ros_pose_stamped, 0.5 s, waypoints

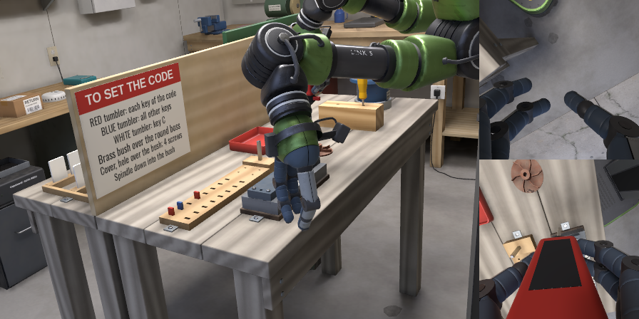R 328 -119 221, 0 0 -100, -85 53 0, 35, tips 0 -26 144, 12 26 146, -12 26 146. L 290 437 151, 0 0 -100, -49 87 0, 24, tips 0 14 145, 12 -38 146, -12 -16 146. Base. Camera 197 1098 490, 24 -91 -34, -97 -22 -10
right_pose: {position: {x: 0.3276, y: -0.1188, z: 0.2209}, orientation: {x: 0.486, y: -0.874, z: 0.000, w: 0.002}}
right_gripper: {position: 0.0348}
right_thumb: {thumb_x: 0.0000, thumb_y: -0.0262, thumb_z: 0.1441}
right_index: {index_x: 0.0115, index_y: 0.0256, index_z: 0.1456}
right_middle: {middle_x: -0.0115, middle_y: 0.0258, middle_z: 0.1459}
left_pose: {position: {x: 0.2903, y: 0.4365, z: 0.1514}, orientation: {x: 0.251, y: -0.968, z: 0.000, w: 0.001}}
left_gripper: {position: 0.0243}
left_thumb: {thumb_x: 0.0000, thumb_y: 0.0144, thumb_z: 0.1454}
left_index: {index_x: 0.0115, index_y: -0.0376, index_z: 0.1464}
left_middle: {middle_x: -0.0115, middle_y: -0.0165, middle_z: 0.1461}
base: {forward: 0.0000, left: 0.0000, turn_left: 0.000}

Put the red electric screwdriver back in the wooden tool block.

right_pose: {position: {x: 0.3477, y: -0.3048, z: 0.2495}, orientation: {x: 0.145, y: -0.989, z: -0.001, w: 0.004}}
right_gripper: {position: 0.0202}
right_thumb: {thumb_x: 0.0000, thumb_y: 0.0155, thumb_z: 0.1205}
right_index: {index_x: 0.0115, index_y: -0.0094, index_z: 0.1297}
right_middle: {middle_x: -0.0115, middle_y: -0.0097, middle_z: 0.1300}
left_pose: {position: {x: 0.2904, y: 0.4366, z: 0.1512}, orientation: {x: 0.251, y: -0.968, z: -0.001, w: 0.001}}
left_gripper: {position: 0.0247}
left_thumb: {thumb_x: 0.0000, thumb_y: 0.0145, thumb_z: 0.1448}
left_index: {index_x: 0.0115, index_y: -0.0375, index_z: 0.1466}
left_middle: {middle_x: -0.0115, middle_y: -0.0173, middle_z: 0.1462}
